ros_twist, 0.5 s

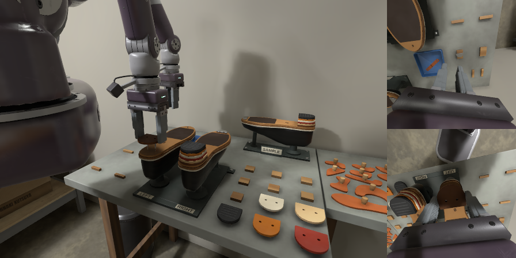R 281 43 168, 0 0 -100, -52 86 0, 64. L 462 276 189, -1 0 -100, -23 97 0, 24. Base. Camera 107 -452 359, 50 80 -32, 85 -53 -1

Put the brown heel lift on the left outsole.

right_twist: {linear: {x: 0.000, y: 0.001, z: -0.019}, angular: {x: 0.00, y: 0.00, z: 0.00}}
right_gripper: {position: 0.054}
left_twist: {linear: {x: 0.000, y: 0.000, z: 0.000}, angular: {x: 0.00, y: 0.00, z: 0.00}}
left_gripper: {position: 0.024}
cmd_vel: {linear: {x: 0.000, y: 0.000}, angular: {z: 0.000}}
